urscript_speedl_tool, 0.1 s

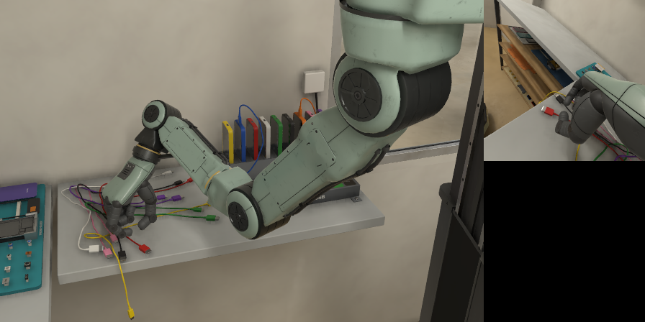R -244 726 1026, 8 99 -9, -76 0 -65, 6, tips 22 38 128, 24 74 131, 8 52 89, -13 48 80. Camera 1612, 0 47 88, 100 1 0

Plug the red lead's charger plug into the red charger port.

speedl(in_tool([0.000, 0.001, 0.074, -0.03, 0.00, 0.24]), a=5)
rq_move(242)
set_thumb([0.000, 0.000, 0.000])
set_index([0.000, 0.000, 0.000])
set_middle([0.000, 0.000, 0.000])
set_ring([0.000, 0.000, 0.000])
